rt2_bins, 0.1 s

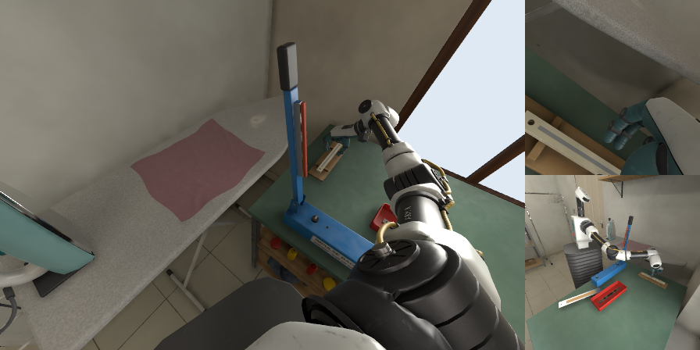R 439 -648 62, 0 0 -100, 94 33 0, 36, tips 15 21 124, 24 72 125, 6 72 125, -10 40 66, -21 39 59. Base. Head -33 46. Camera 97 -50 622, 52 -37 -77, -54 -84 4

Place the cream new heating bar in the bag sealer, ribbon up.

0 128 127 121 126 129 128 159 128 128 128 128 128 128 128 128 128 128 128 128 128 128 128 128 128 128 128 128
